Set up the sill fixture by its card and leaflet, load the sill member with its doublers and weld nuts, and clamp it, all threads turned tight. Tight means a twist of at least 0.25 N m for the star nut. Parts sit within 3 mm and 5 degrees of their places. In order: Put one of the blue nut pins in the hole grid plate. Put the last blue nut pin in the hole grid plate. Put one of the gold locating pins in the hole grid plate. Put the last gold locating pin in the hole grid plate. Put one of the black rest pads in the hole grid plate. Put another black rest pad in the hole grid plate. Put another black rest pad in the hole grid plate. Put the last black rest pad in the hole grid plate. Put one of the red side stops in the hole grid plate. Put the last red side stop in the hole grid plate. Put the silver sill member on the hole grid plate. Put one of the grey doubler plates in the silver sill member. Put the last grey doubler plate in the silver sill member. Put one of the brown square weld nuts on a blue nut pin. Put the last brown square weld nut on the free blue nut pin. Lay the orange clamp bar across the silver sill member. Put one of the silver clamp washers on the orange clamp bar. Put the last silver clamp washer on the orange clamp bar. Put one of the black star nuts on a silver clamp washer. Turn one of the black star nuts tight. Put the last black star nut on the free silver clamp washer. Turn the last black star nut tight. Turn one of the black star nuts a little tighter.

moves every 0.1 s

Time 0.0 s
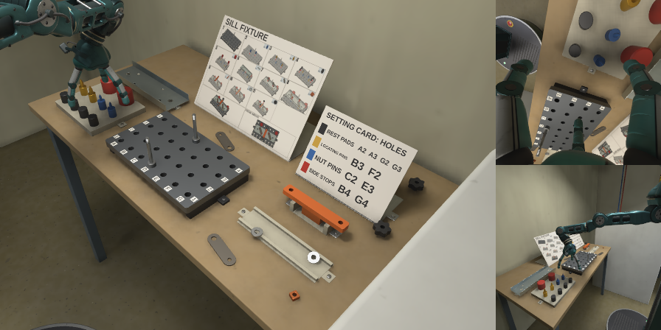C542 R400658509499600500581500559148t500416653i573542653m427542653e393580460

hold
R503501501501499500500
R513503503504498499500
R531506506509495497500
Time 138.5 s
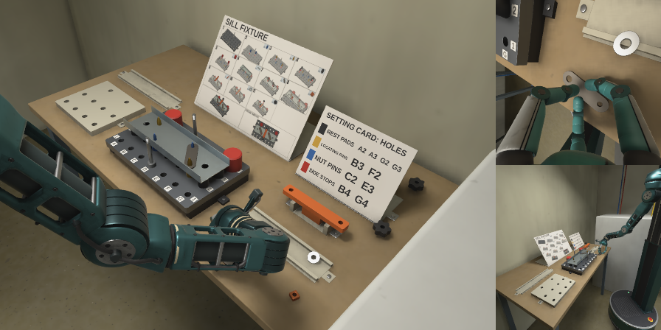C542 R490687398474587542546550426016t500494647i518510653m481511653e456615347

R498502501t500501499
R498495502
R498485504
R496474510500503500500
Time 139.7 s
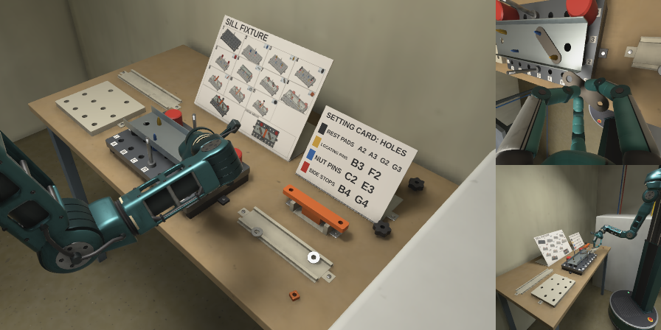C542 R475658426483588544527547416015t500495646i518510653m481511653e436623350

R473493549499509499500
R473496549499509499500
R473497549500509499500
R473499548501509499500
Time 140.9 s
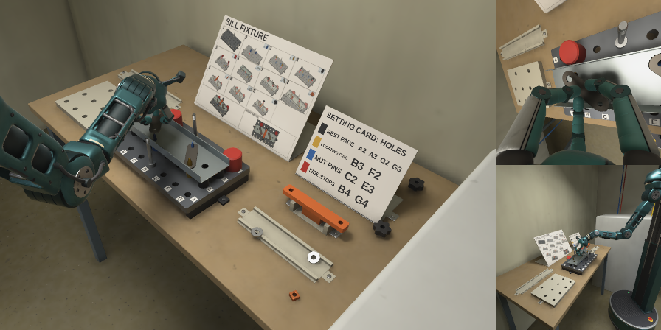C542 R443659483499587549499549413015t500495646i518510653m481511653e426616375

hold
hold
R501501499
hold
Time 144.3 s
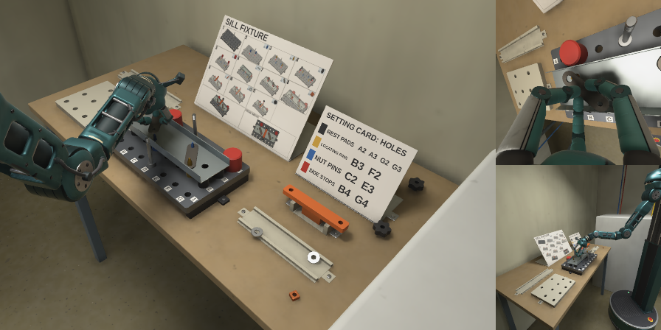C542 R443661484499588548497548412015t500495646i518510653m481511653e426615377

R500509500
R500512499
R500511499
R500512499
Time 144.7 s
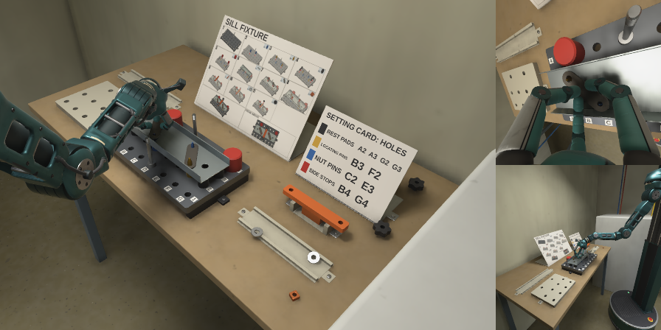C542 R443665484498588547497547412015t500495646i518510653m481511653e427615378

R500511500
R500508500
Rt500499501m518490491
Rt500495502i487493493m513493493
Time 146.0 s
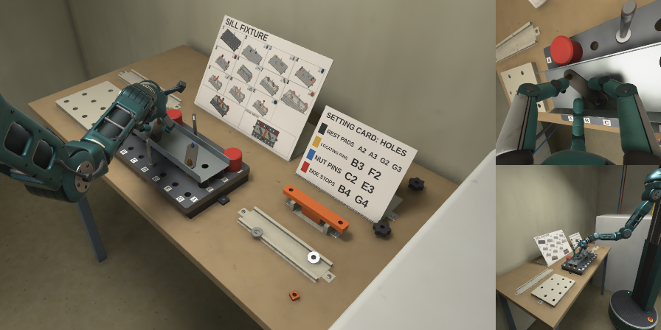C542 R443666483498588547496547412036t500474652i523513652m478513652e427616377

R500499500t500503500i498499500m500500501
R504489496498500500500t500502500m501499500
R511480490495500500500t500506498i493496497m507496497
R522481479492500500500t500510496i487492494m514492494
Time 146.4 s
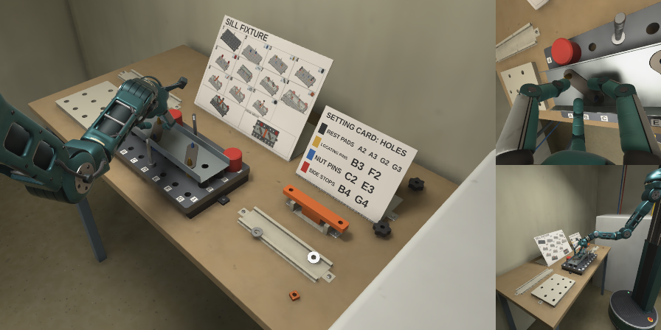C542 R444661481498590545497544410032t500477652i521512652m479512652e427616376

R533489467489501500500t500513495i484491493m516491493
R538496461488501500500t500497501i503502502m497502502
R539499460488501500500t500492504
R538501461489501501500i510506505m490506505
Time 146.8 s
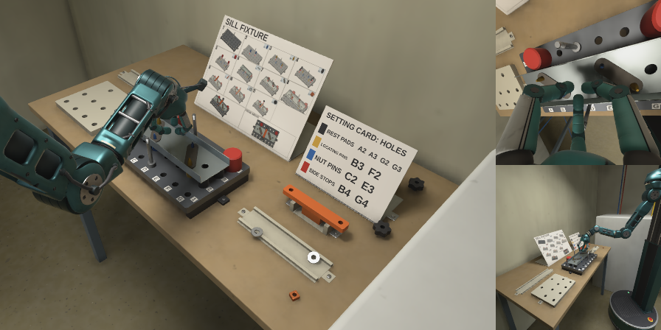C542 R459659466498595530496530405020t500480651i515509650m485509650e432617372

R538502461489501501500
R538504460490501501500t500499500i502501501
R537504459491501501500
R536505458492501501500
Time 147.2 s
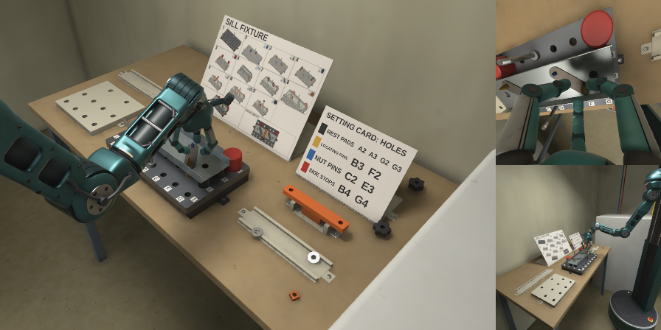C542 R473660451497598518494518402029t500477653i520511652m480511652e438617368

R535506458492501501500
R534508457492501501500
R533509457493501501500
R531510456494501500500
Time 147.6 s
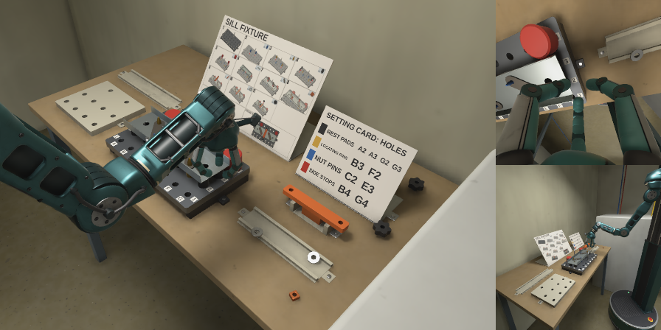C542 R489663430496600507492507401030t500477652i520512652m480511652e443617363

R530511455495501500500
R528511454495501501500
R528510453496501501500
R528510453496501500500
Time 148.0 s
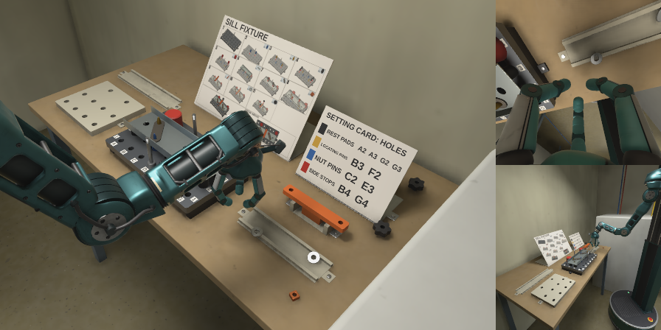C542 R501667411495600501491501400030t500477652i520512652m480511652e447618357

R527511453
R527511453498501499500
R527512453
R526512454499501498500
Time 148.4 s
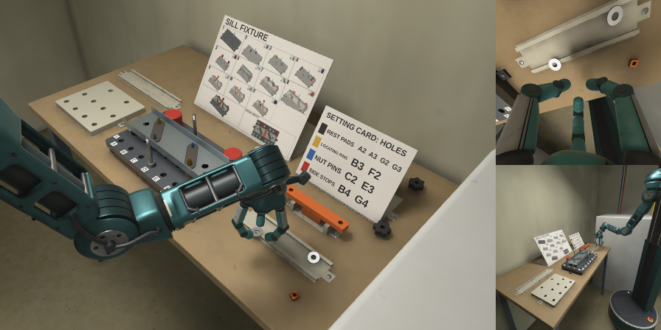C542 R512671391496600499490498401030t500477652i520512652m480511652e451617351

R526513453499501498500
R526514454500501498500
R525515457501500498500
R520518465501500498500
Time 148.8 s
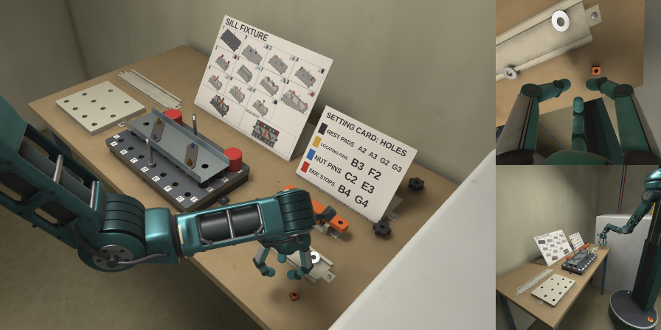C542 R523677372498600499489499401030t500477652i520512652m480511652e457615344

R514518476501499498500
R506512488
R502504496
hold
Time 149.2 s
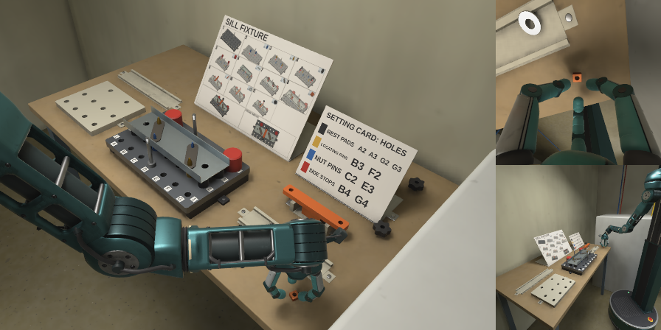C542 R527682365500600500489500401030t500477652i520512652m480511652e460614341

hold
R500505501500498500500
R500510502500496500500
R500514502500496500500
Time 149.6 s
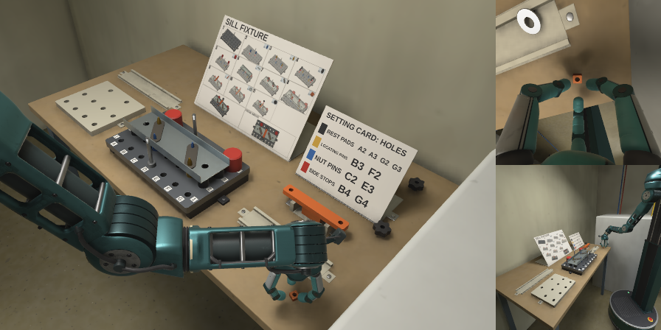C542 R527683365500600500491500400030t500477652i520512652m480511652e461613342

R500514501
R500511500
R500507500
R500504500
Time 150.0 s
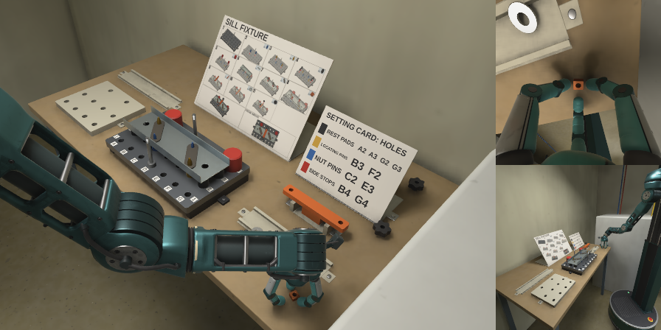C542 R527689366500600500494500400030t500477652i520512652m480511652e463612342

R500503500
hold
hold
Rt500502500i498499500m502499500
Rt500504500i496498500m504498500
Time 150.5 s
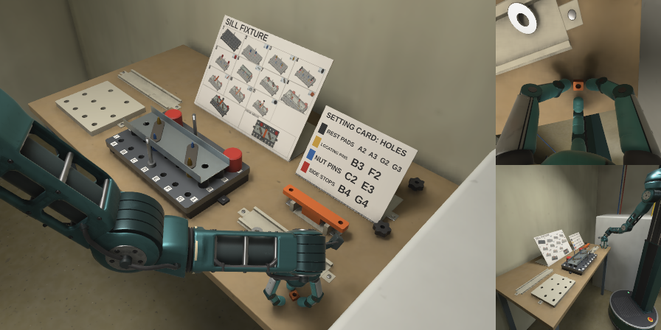C542 R527689366500600500494500400029t500477652i520511652m480511652e463612342

hold
Rt500504500i496498500m504498500
Rt500504500i496498500m504498500
Rt500504500
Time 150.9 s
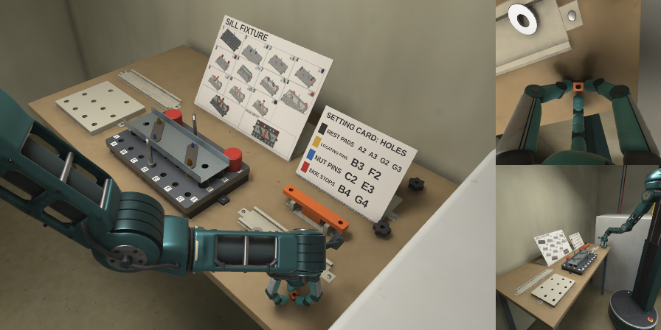C542 R527689366500600501494501400020t500482652i516509652m485509652e463612342

Rt500499500i501500500m504498500
Rm504498500
Rm504498500
Rm504498500
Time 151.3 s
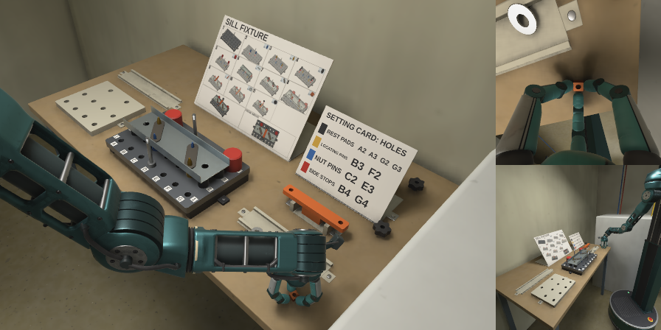C542 R527689366500600500494500400017t500481652i516509652m489506652e463612342

Rm504498500
Rm504498500
Rm504498500
Rm504498500
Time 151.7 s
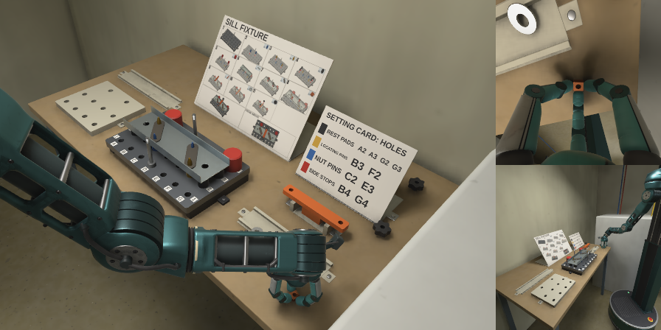C542 R527689366500600500494500400014t500481652i516509652m493504652e463612342

Rt500501500i499499499m501499499
Rt500504499i494497498m504498497
Rt500506498i492495497m506497496
R499502499i493496497
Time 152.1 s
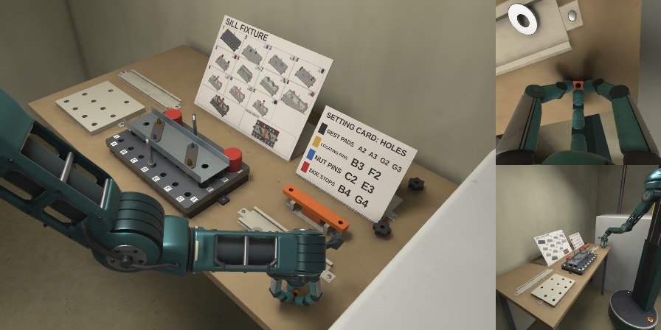C542 R527689366500600501494501400010t500482652i515509652m495503651e463612342

Ri493496497
Rt500505498
hold
R499501500
R499494500
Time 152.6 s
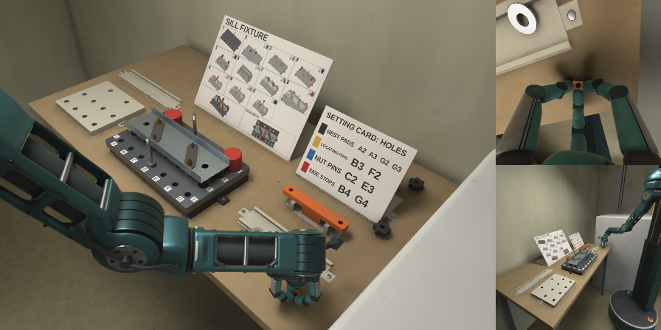C542 R527689366500600500494500400009t500483652i515508652m496502651e463612342

R497486503t500504498i495497497m503498498
R493479513499498501500t500503499i496498498m502499499
R486478526498496502500
R480480537497496502500
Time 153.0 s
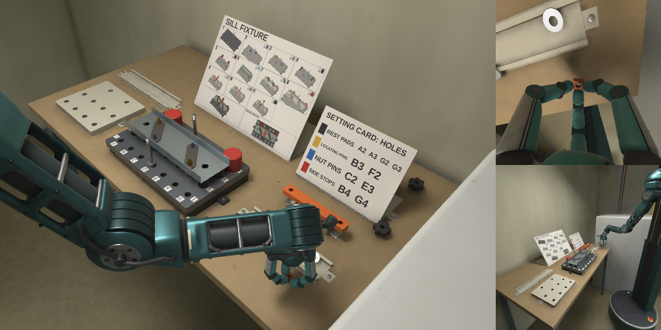C542 R524681371499600499497499400010t500482652i515509652m496502651e460614344

R475483543497496502500
R474485547498495502500
R474486547499495502500
R474487546499495502500
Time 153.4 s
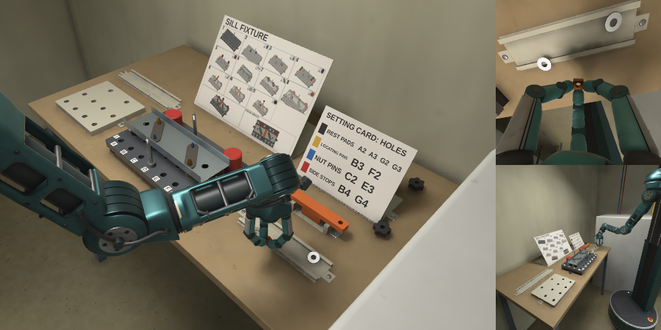C542 R512674392496600495504495400010t500482652i515509652m496502651e454616351

R474487546499495502500
R474488547500495502500
R473488547500495501500
R473489546500496500500
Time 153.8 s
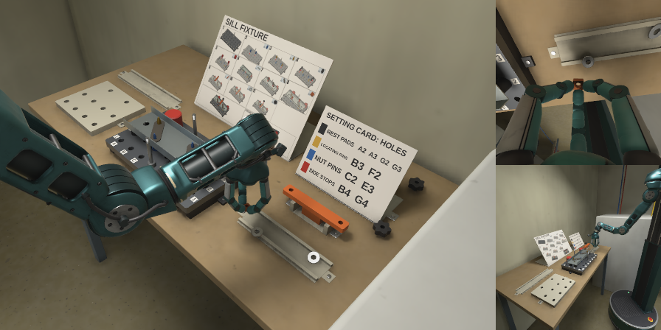C542 R501668412495600493512494401010t500482652i515509652m496502651e452615360

R473490546501496500500
R472490546502496500500t500504498m501498499
R471490546502496500500
R471491546501496500500
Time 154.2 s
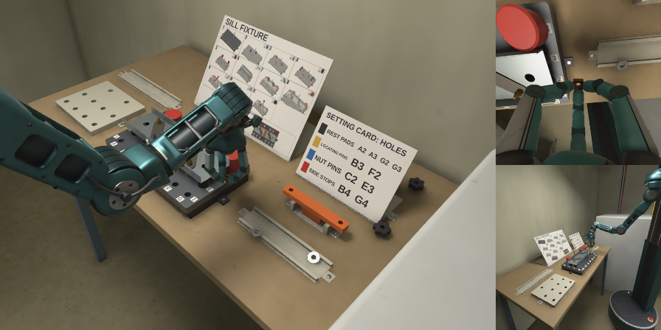C542 R489664431495600494517495402010t500483652i515509652m496503651e449613369

R471492546502496499500
R470493546502496499500
R469494545503496498500
R469495545503497498500
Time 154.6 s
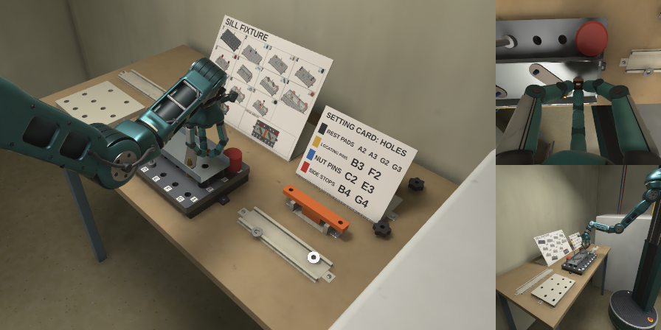C542 R477661450498600497523497403010t500483652i515509652m495503651e446609379

R469499542503497498500
R475505534503497498500
R482510524t500505498i494497497m502497498
R491508512502499499500i493496497m503497498
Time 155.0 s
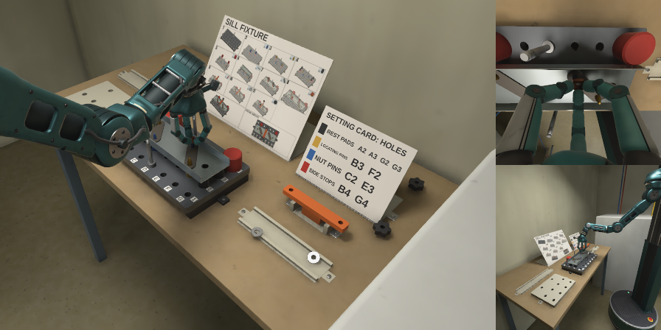C542 R467663463500600499526499403010t500483652i515508652m496503651e442605387

R497503504t500506498m503497498
Rt500505498i494497497m502498499
Rt500503499i496498498m500498500
Rm501498500
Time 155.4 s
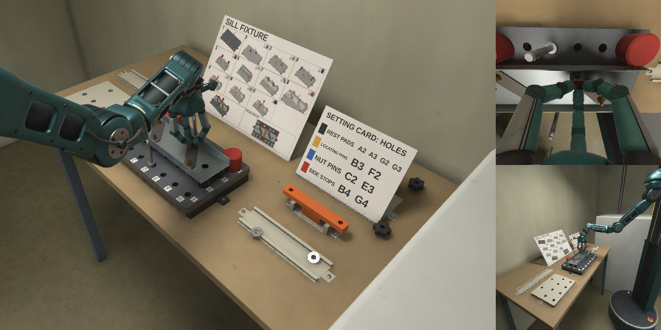C542 R467664463500600500526500404010t500483652i515509652m495503651e442605388

R500501500500500501500m501498499
R500502500m501498499
R500505500
R500508500
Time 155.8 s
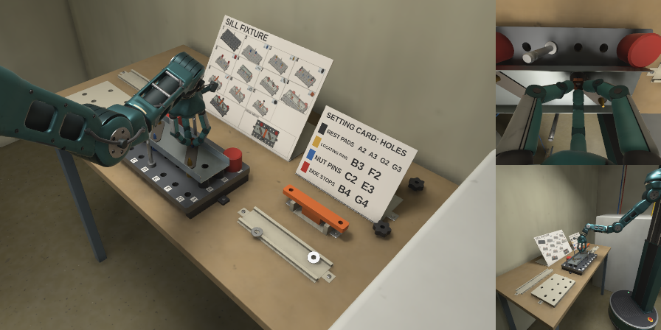C542 R467665464500600500526500403010t500483652i515509652m495503651e442605388

R500510500
R500510500
R500507499
R500503500m501499499
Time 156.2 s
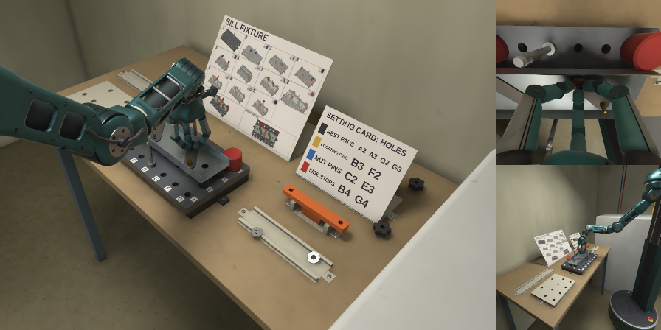C542 R467668464500600500526500403010t500483652i515509652m495503651e442604388

Rt500501500i499499500m500499500
R500500500t500499500i501500500m499500500
R500498499t500499500i501501500m499501500
R500497499t500498500i502501500m498501500
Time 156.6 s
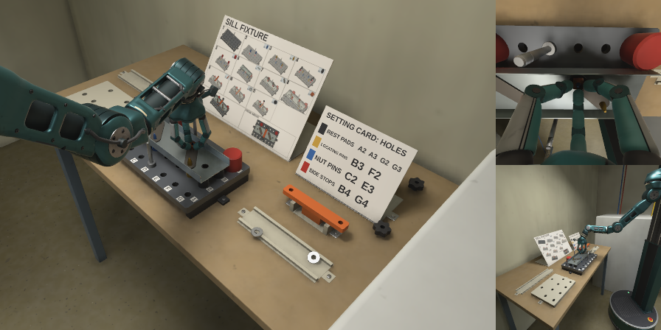C542 R467668464500600500526500404012t500481652i516509652m495503651e442605388

R500495500t500497500i502501500m497502500
R500494500t500494500i505503500m493504500
R500495500t500490500i510505500m484509501
Rt500493500i508504500m484509501
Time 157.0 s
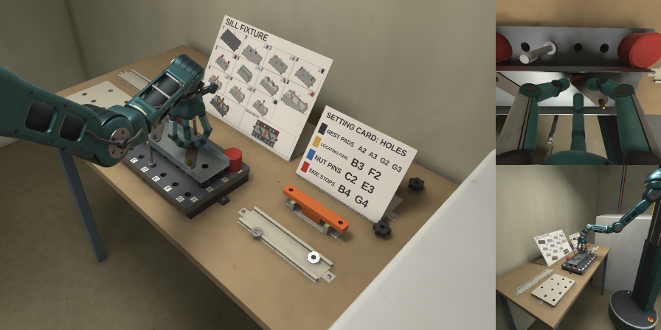C542 R467666463500600500526500404030t500473652i522513652m485509652e442605387

Rt500497500i504502500
hold
R500499500t500503500i499499500m501499500
R500494500500495497500t500505500i497498500
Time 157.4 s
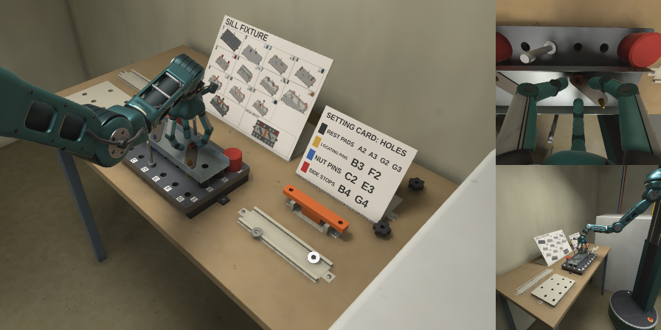C542 R467665463500600500527500404037t500473652i524514652m478513652e442605387

R499489499500487494500
R499490498499478490500i497498500
R499493496499472486500t500503499i497498499m504498499
R500495496499469485500t500501500i499500500m500500501
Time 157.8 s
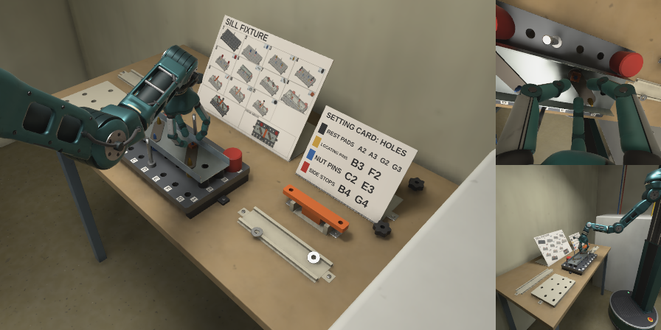C542 R467661462516599502556493418029t500478652i520512652m481511652e440606387

R500496495499467485500t500502500i498499500m502499500
R502497495499467486500t500499501i500500501m499501501
R502498495499467486500
R503498495499467486500
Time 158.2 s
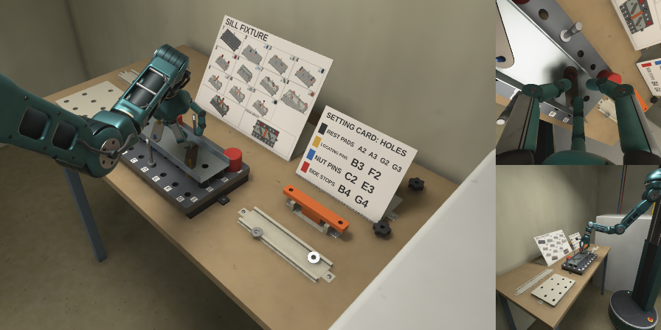C542 R468660461533593514585477452030t500477653i520512652m480511653e438608385

R503498495498467486500t500499500
R503497495498467486500
R502497495498467487500
R503497495499467487500
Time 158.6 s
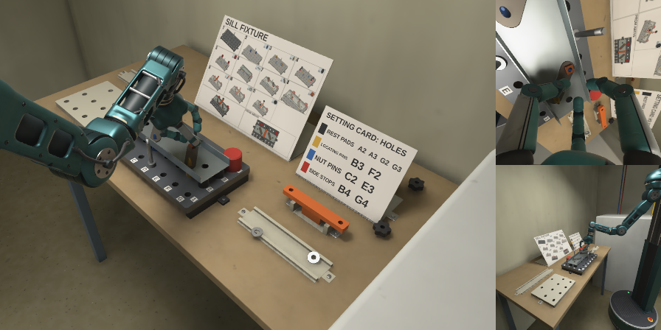C542 R469658459540587528591460491030t500477653i520512652m480511653e436611382

R504497494498467487500
R504497494498467487500
R504496495498467488500
R504496495497467488500
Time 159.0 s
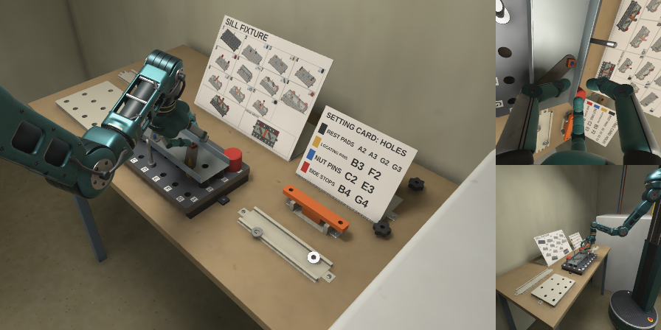C542 R471657457538580546576445533030t500477653i520512652m480511653e435613378

R504495495497467488500
R503496494497466488500
R503495494497466488500
R504494494496466488500
